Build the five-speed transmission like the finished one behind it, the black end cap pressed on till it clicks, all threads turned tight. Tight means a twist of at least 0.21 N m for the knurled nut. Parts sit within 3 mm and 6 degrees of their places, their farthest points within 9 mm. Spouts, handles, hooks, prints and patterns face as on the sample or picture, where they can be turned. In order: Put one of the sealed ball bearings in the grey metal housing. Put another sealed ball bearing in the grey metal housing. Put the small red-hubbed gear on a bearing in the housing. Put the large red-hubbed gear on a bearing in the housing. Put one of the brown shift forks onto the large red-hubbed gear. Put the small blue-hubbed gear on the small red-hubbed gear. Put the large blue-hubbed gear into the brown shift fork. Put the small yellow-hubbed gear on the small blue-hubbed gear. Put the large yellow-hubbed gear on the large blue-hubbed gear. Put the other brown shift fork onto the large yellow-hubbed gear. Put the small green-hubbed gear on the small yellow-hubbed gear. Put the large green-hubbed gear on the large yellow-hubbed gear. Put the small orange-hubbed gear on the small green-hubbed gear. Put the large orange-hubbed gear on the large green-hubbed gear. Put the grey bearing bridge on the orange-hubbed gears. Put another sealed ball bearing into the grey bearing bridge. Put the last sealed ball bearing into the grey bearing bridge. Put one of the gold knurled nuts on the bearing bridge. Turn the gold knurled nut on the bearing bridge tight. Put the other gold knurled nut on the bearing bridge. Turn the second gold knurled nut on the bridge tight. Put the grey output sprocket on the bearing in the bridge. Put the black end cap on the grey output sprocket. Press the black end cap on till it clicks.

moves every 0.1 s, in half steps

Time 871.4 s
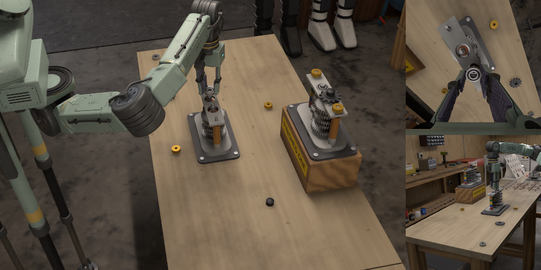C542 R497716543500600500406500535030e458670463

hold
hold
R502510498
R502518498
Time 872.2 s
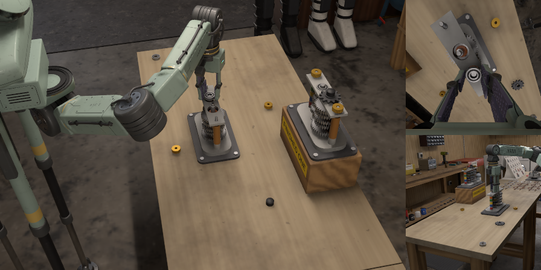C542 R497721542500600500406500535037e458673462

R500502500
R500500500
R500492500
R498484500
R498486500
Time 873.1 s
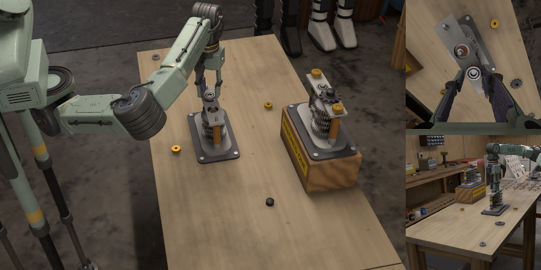C542 R497718542500600500406500535037e458672462

Re496494499
R500500500
hold
hold
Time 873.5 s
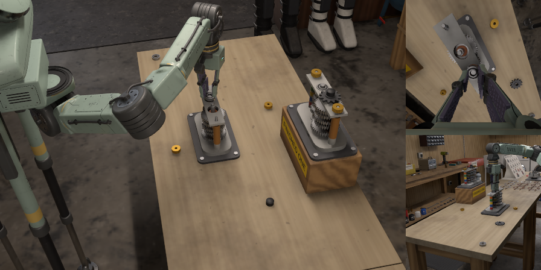C542 R497718542500600500406500535018e458671462

hold
R500502500
R500508500
R500516500
R500526500
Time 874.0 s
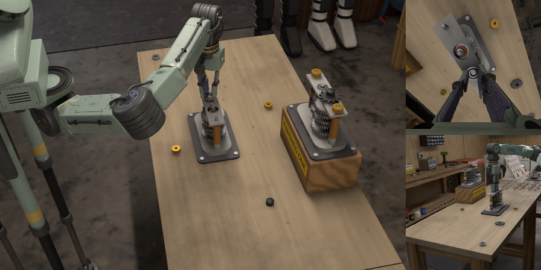C542 R497719542500600500406500535018e458672462

R500534498
R500540498
R502542498
R502536500
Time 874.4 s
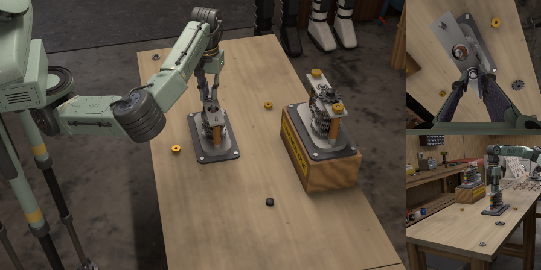C542 R497722542501600500406500535018e458674462

R502532500
R502532500
hold
hold
R500516498e498498500
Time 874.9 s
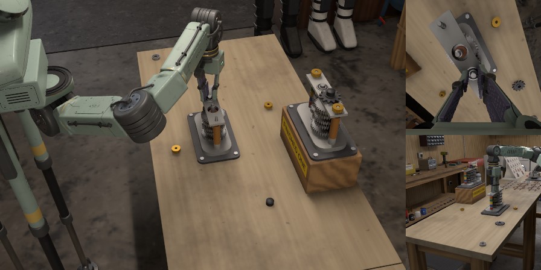C542 R497722542501600500406500535018e458674462

R500502498500500502508
R500488500
R500476502
R494466513
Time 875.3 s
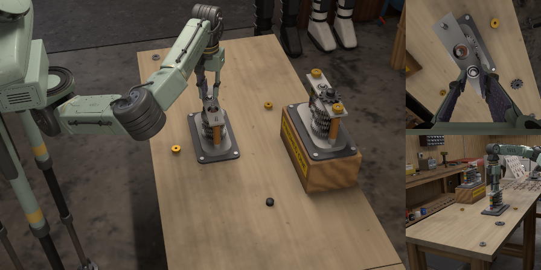C542 R497719543500600500406500535026e458672462

R488466526500500500520
R475476555e522490540
R463488579e536504554
R456498594
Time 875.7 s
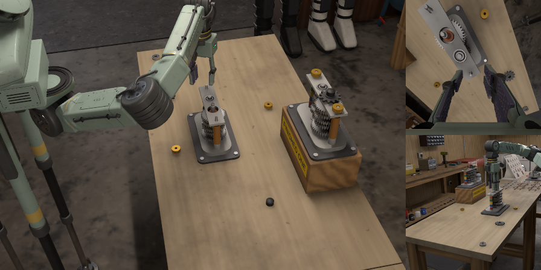C542 R491714555500600500406500535047e462671470

R453500600
R451500601e536498581
R452500598e537510583
R453502600
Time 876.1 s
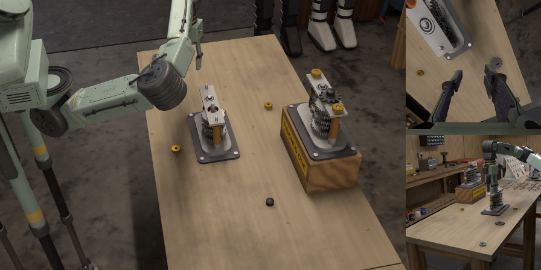C542 R481714576500600500406500535046e470671486

R453502600
R451502599
R454504598
R453510600e512516599
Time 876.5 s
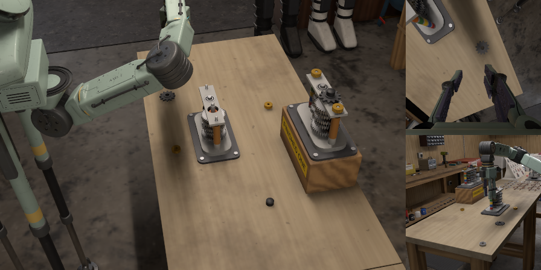C542 R471715598500600500406500535046e473670506

R454516598
R454522596
R456524596
R454530596e485510593
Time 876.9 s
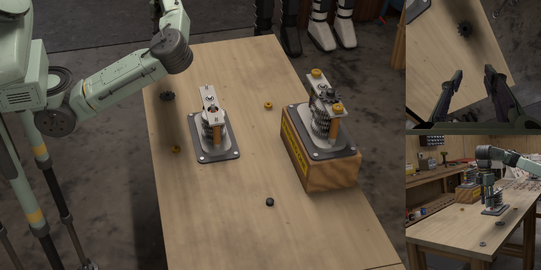C542 R461719618500600499406500535046e473674528

R457536592e481512590
R457544592e477518590
R459550589e476524583
R460560585e475532581
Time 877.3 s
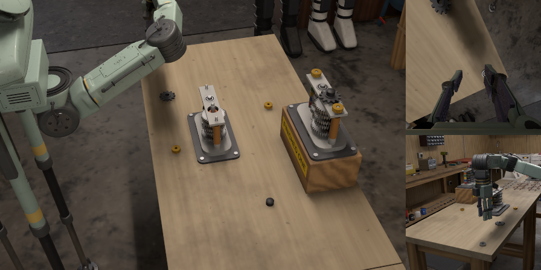C542 R452729638500600499406500535046e468677547

R463566577e476536573
R472572560e481538556
R480574545e487538540
R490558525
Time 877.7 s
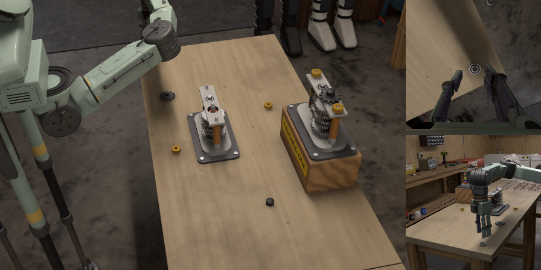C542 R446744649500600499406500535046e464685560

R498538510
R500518502
R500506500
hold
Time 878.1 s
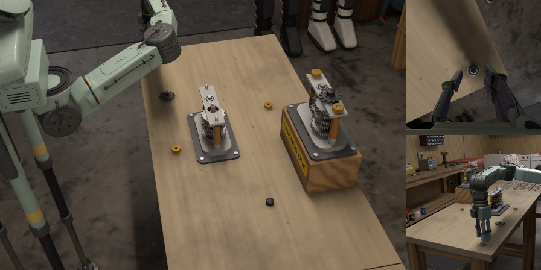C542 R446747650500600500406500535046e464688561

hold
R502506500
R500514500
R500524500
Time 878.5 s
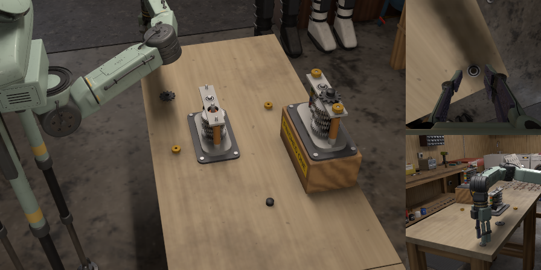C542 R446749650500600500406500535046e464689561

R500530500
R500528500
R500520500
hold
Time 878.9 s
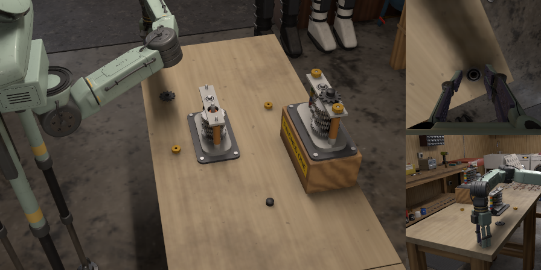C542 R446754650500600500406500535046e465692561

hold
hold
R500500500500500500474
hold
hold
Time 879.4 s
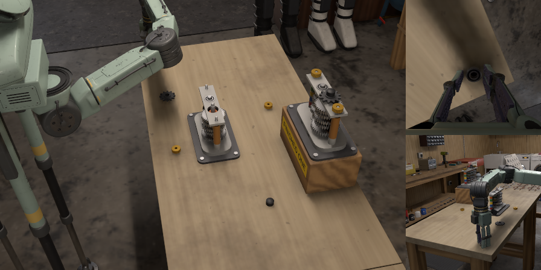C542 R446754650500600500406500535039e465692561

hold
hold
hold
hold
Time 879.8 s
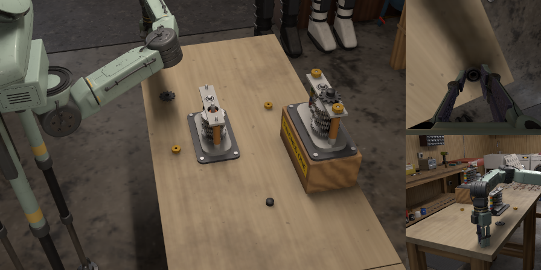C542 R446754650500600500406500535030e465692561

hold
R500494500
R500482500e496482501
R503460494
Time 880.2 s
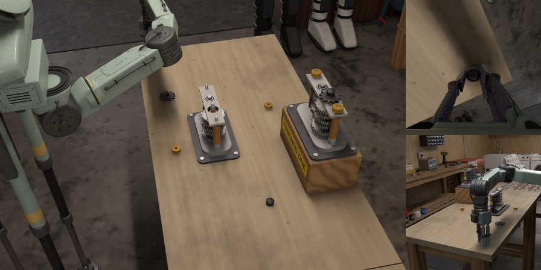C542 R446752650500600500406500535030e465691561

R507436483
R514422466
R522418449e516456452
R529420434e520456436
